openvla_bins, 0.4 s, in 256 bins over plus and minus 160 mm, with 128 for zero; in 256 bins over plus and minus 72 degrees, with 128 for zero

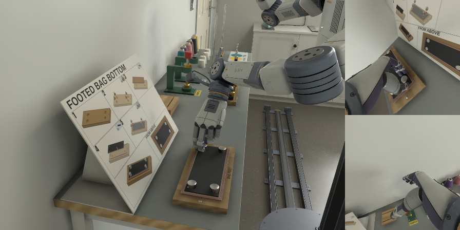R 118 -549 1282, -54 78 -32, -71 -22 67, 96, tips 15 -12 123, 21 106 124, 4 106 125, -13 107 122, -28 104 102. L 91 86 917, -3 90 44, 45 -38 81, 25, tips 15 -27 124, 24 -66 126, 6 -67 126, -10 -40 66, -22 -39 59. Base. Camera 515, 2 -90 -43

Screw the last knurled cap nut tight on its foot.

128 128 128 128 128 128 255 128 128 128 128 128 128 128 128 128 128 128 128 128 128 128 128 128 129 129 113 120 65 128 128 128 128 128 128 128 128 128 128 128 128 128 128 128 128 128 128
